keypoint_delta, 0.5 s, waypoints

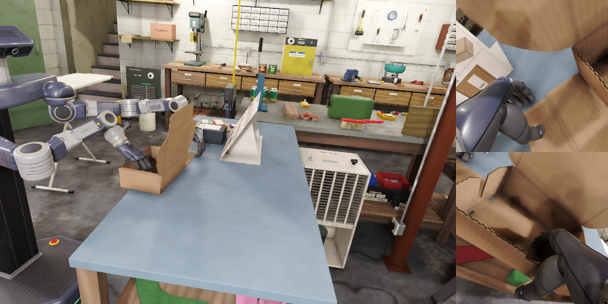R -319 559 1057, 3 100 0, 97 -3 -24, 81, tips 15 -3 124, 21 91 125, 4 96 124, -13 92 122, -27 91 108. L -138 554 1290, -19 98 5, -95 -20 24, 49, tips 15 -15 124, 21 -79 125, 4 -79 125, -12 -80 122, -28 -82 109. Base. Camera 575, 3 38 92, 100 -7 0

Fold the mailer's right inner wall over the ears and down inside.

R500506498505498492483503506t500508501i500495501m500497501r500494500l500497501 L477505510494499495504501501t500500500i500500500m499500500r500500500l500500500 B500500500
